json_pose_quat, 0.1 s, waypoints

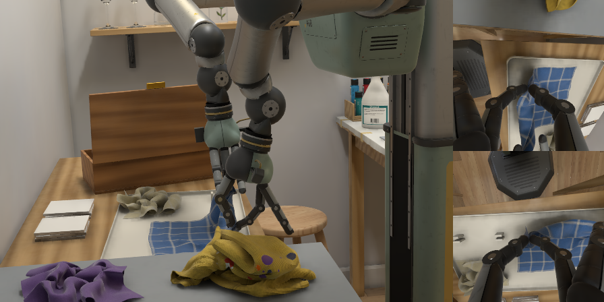R 342 -22 101, -8 2 -100, 15 99 1, 0, tips 0 -8 144, 23 101 131, 0 9 146, -23 101 131. L 371 163 75, 28 -5 -96, 95 -16 28, 0, tips 0 9 144, 23 -103 129, 0 -9 146, -23 -101 131. Base. Camera 665 1471 511, -21 -95 -22, -97 22 -5
{"right": {"position": [0.342, -0.022, 0.101], "rotation": [0.039, -0.076, -0.996, -0.007], "gripper": 0.000, "thumb": [0.000, -0.008, 0.144], "index": [0.023, 0.101, 0.131], "middle": [0.000, 0.009, 0.146], "ring": [-0.023, 0.101, 0.131]}, "left": {"position": [0.371, 0.163, 0.075], "rotation": [0.110, 0.755, 0.641, 0.091], "gripper": 0.000, "thumb": [0.000, 0.009, 0.144], "index": [0.023, -0.103, 0.129], "middle": [0.000, -0.009, 0.146], "ring": [-0.023, -0.101, 0.131]}, "base": [0.000, 0.000, 0.000]}

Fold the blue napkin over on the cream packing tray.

{"right": {"position": [0.332, -0.019, 0.095], "rotation": [0.027, -0.077, -0.997, -0.007], "thumb": [0.000, -0.007, 0.143], "middle": [0.000, 0.005, 0.145], "ring": [-0.023, 0.104, 0.128]}, "left": {"position": [0.364, 0.164, 0.071], "rotation": [0.119, 0.755, 0.638, 0.099], "thumb": [0.000, 0.006, 0.143], "middle": [0.000, -0.005, 0.145], "ring": [-0.023, -0.103, 0.128]}, "base": [0.000, 0.000, 0.001]}
